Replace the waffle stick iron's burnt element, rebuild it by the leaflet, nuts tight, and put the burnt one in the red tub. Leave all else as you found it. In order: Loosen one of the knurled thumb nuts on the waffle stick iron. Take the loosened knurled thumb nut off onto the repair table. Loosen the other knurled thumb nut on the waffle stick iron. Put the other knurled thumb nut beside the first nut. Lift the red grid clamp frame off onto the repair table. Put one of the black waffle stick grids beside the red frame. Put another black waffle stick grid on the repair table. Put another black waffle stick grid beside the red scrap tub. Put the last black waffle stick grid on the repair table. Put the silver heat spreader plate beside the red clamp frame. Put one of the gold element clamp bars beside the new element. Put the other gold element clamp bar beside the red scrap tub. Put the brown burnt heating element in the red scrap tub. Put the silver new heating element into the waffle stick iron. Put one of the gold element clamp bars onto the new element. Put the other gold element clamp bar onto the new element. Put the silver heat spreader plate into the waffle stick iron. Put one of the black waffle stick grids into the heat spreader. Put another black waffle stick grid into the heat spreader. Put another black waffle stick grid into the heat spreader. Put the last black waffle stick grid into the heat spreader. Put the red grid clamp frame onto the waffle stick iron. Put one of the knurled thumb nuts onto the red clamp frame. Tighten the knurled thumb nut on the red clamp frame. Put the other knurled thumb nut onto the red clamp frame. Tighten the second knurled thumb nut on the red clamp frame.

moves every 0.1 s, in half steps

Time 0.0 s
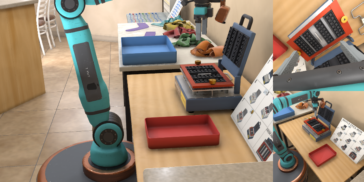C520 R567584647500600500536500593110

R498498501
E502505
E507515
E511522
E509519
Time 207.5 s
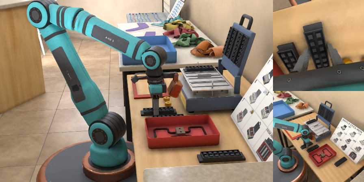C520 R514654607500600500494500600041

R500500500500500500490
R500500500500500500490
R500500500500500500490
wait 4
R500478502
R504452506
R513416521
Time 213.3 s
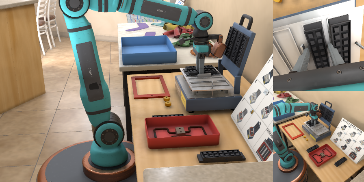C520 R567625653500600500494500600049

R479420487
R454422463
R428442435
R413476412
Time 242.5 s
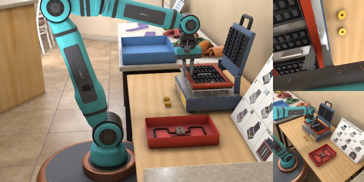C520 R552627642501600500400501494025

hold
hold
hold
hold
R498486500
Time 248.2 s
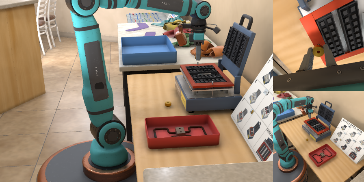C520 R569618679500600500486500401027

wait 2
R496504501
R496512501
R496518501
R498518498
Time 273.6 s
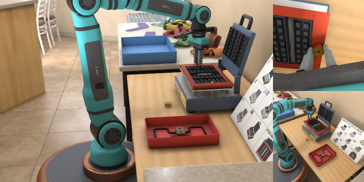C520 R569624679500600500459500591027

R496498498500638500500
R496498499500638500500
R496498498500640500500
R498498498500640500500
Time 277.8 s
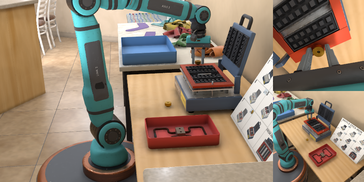C520 R569624679500600500400500509034

R498498498500362500500
R498498500500362500500
R498498499500362500500
R498498499500360500500
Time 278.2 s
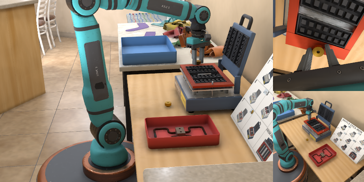C520 R569624679501600500424500435034

R498498499500360500500
R497498500500384500500
R497498499498428501500
hold
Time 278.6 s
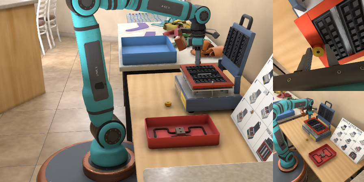C520 R569624679500600500482500402034

hold
hold
hold
R498496500500500500466
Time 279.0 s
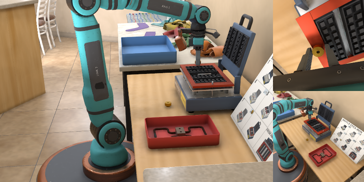C520 R569624679500600500485500401034

hold
hold
hold
R498498498500508500500
R498498498500544500500
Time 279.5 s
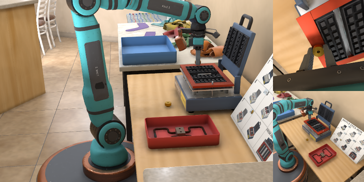C520 R569624679500600500485500401026

R498498498500586500500
R498498498502620500500
R497498499502634499500
R497498499502638499500
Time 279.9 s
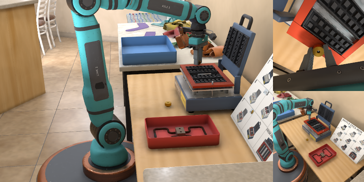C520 R569624679500600500434500425026

R499498498502640499500
R498498499501640498500
R496498498501640498500
R499498498501640498500
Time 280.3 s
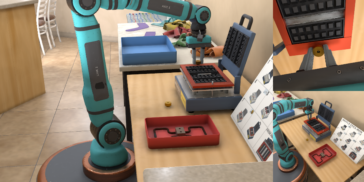C520 R569624679500600500400500495026

R498498498500640498500
R498498498500638500500
R497498499500638500500
R496498498499638498500
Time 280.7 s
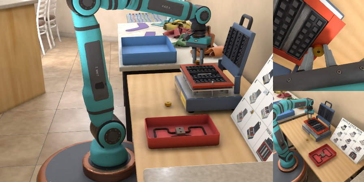C520 R569624679500600500426500568026

R497498497500640500500
R497498498500640500500
R496498498500640500500
R496498499500638500500
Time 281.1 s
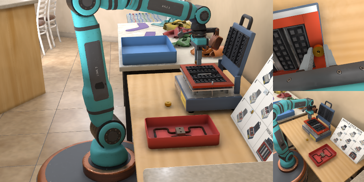C520 R569624679500600500498500600026

R496498498500638500500
R498498498500638500500
R497498499500638500500
R497498499500640500500
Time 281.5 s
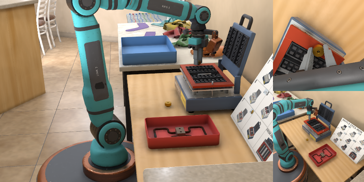C520 R569624679500600500570500572026

R496498499500640500500
R497498498500640500500
R496498498500638500500
R498498500500638500500
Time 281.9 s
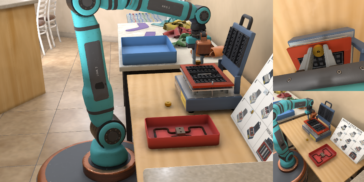C520 R569624679500600500600500500026

R498498500500632500500
R498498498500596500500
R497498499
hold
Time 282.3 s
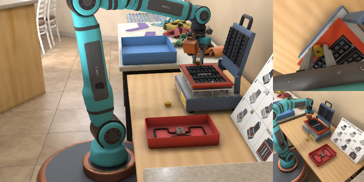C520 R569624679500600500583500444026

hold
hold
hold
R497498500500500500516
hold
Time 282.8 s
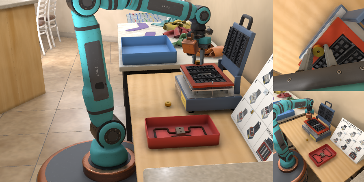C520 R569624679500600500582500442039

hold
hold
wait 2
R499484498
R499468498500498500500
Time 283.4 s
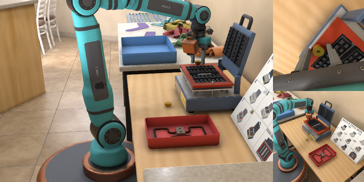C520 R569623679500600500582500442042

R496448498500478500500
R495436496502452499500
R491426489500422500500
R485420481500402500500
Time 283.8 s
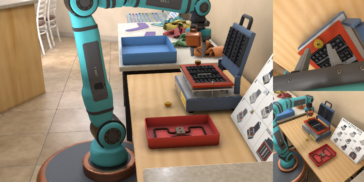C520 R568613678500600500595500468042

R474422468500392500500
R464428456500388500500
R455442444500386500500
R450456436500384500500
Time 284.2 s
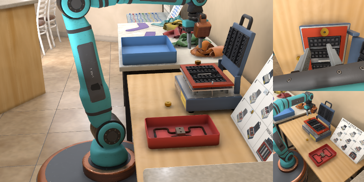C520 R562602671500600500595500531042

R446472432500384500500
R445484429500386500500
R444496428498386499500
R444504428499386499500
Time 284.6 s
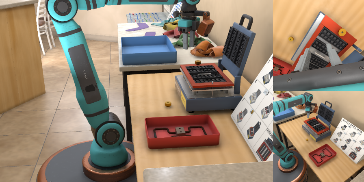C520 R554600659500600500556500583042

R444512427499384498500
R444518428500386500500
R445526430500386500500
R447532432498386500500
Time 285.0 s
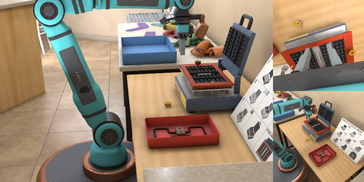C520 R545603647500600501494499600042

R449540435498384500500
R452544438498384500500
R456552442500384500500
R458558447500386500500
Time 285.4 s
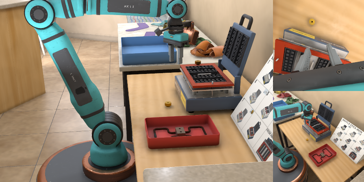C520 R537611637500600500433500575042

R460564450500386500500
R463570455499386499500
R469574461499384498500
R473578466497384499500
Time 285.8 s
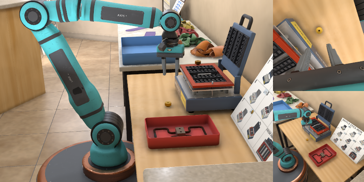C520 R532623630501600501402500518042

R480582472498386501500
R484584478498386500500
R489586485500388500500
R492582490500392500500
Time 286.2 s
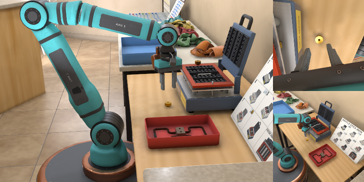C520 R529637626500600500411501455042

R493568495500412500500
R497550498497434501500
R498528499497462500500
hold
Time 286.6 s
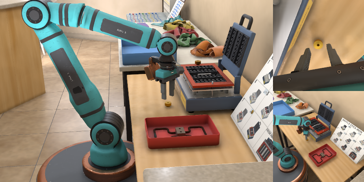C520 R529645626500600500433500426042

R500504500500494500500
hold
hold
hold
R498512501
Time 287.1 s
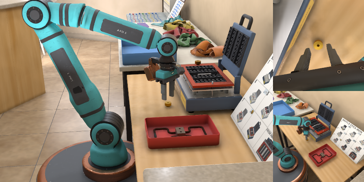C520 R529646626500600500434500425042

R498526501
R500538500
R500540500
R500534500
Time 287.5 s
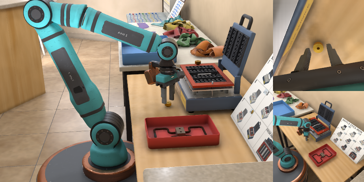C520 R529651626500600500434500425042

R498526501
R498516501
hold
hold
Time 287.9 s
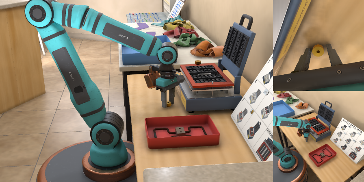C520 R529655626500600500434500425042

R500498500500500500460
R500498500500500500460
R500498500500500500464
hold
hold
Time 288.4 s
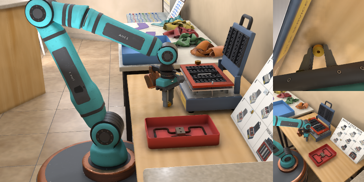C520 R529655626500600500434500425027

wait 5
R501498502
hold
hold
hold
hold
R500476500
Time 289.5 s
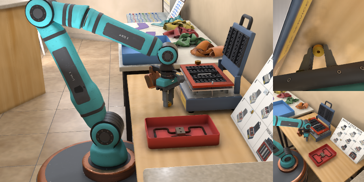C520 R529655626500600500434500425027

R503448500
R512410495
R522382491
R541370483500498500500
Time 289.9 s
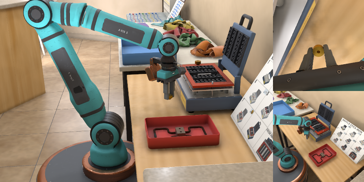C520 R531643625500600500434500425027

R558370478
R580382470
R596398462
R614420455500498500500
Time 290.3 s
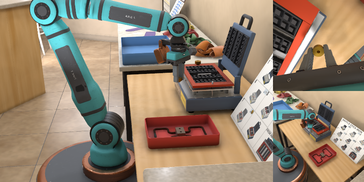C520 R542623621500600500435500424027

R626444450
R632470448
R629492448
R607506459499498498500
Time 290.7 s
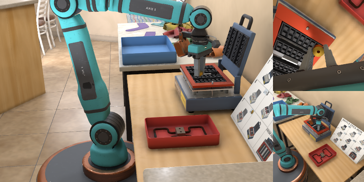C520 R563616612500600501435500424027

R579512470
R543510482
R519504492
hold
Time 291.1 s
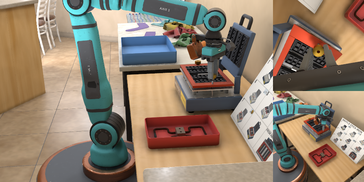C520 R573618608500600500436500423027

hold
hold
R497506500
R496512501
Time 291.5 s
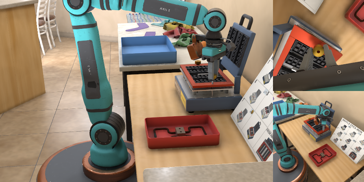C520 R573619608500600500436500423027

R496518501
R497518503
R498518501
R498518501
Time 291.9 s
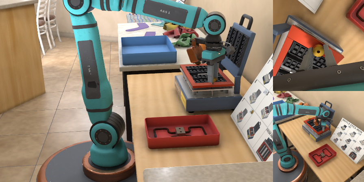C520 R573622608500600500436500423027

hold
hold
hold
R500500500500546500500
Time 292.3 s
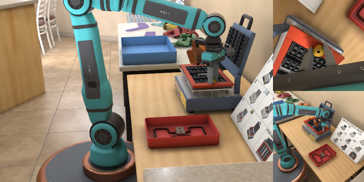C520 R573623608500600500436500423027

R500500500500590500500
R500500500500628500500
R500500500500640500500
R500500500500644500500
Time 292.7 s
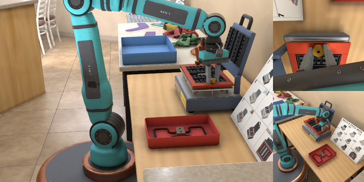C520 R573623608500600500402500481027

R500502500500644500500
R500502500500644500500
R498502500502644500500
R498502501502644499500
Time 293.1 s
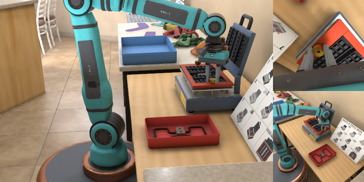C520 R573623608500600500419500559027

R500500500502644499500
R500500500500642500500
R500500500500642500500
R500502500500644500500
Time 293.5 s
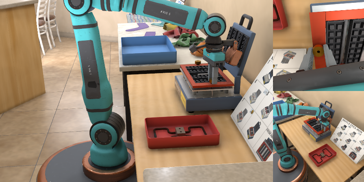C520 R573623608500600500487500599027

R498502500500644500500
R498500500500644500500
R498500500500644500500
R498500501500644500500
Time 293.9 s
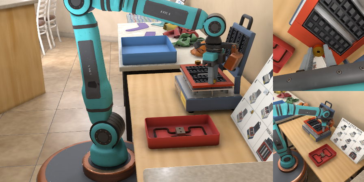C520 R573623608500600500564500577027

R498500501500644500500
R500502500500644500500
R500502500500644500500
R500500500500644500500
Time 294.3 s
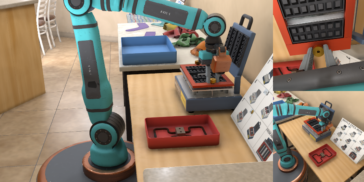C520 R573623608500600500600500506027

R500500500500644500500
R500500500500642500500
R500500500500642500500
R500500500500644500500
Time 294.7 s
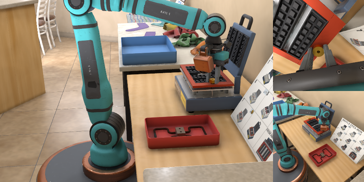C520 R573623608500600500573500431027

R500500500500636500500
R500500500500598500500
R500500500500554500500
hold
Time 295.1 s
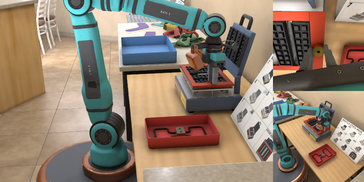C520 R573623608500600500528500404027

hold
hold
hold
R500502500500500500510
R500502500500500500507
